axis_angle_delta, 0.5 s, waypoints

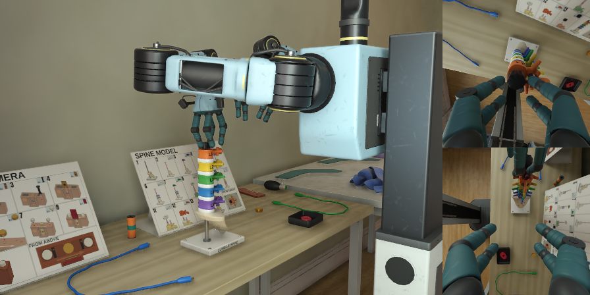R 423 -104 371, -1 34 -94, 100 2 0, 61, tips 19 -39 131, 19 38 131, -19 38 131, -19 -39 131. L 431 75 308, -8 -2 -100, 25 -97 0, 34, tips 19 25 131, 19 -25 131, -19 -25 131, -19 25 131. Base. Camera -386 934 466, 66 -73 -15, -74 -67 -1

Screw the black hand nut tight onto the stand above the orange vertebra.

right position: 0.0 0.0 0.0; rotation: -0.99 0.13 0.00 0.1; gripper: 6.1; thumb: 0.0 0.0 0.0; index: 0.0 0.0 0.0; middle: 0.0 0.0 0.0; ring: 0.0 0.0 0.0
left position: 1.8 -1.3 0.0; rotation: 0.00 0.00 1.00 75.5; gripper: 3.4; thumb: 0.0 0.0 0.0; index: 0.0 0.0 0.0; middle: 0.0 0.0 0.0; ring: 0.0 0.0 0.0
base: 0.0 0.0 0.0
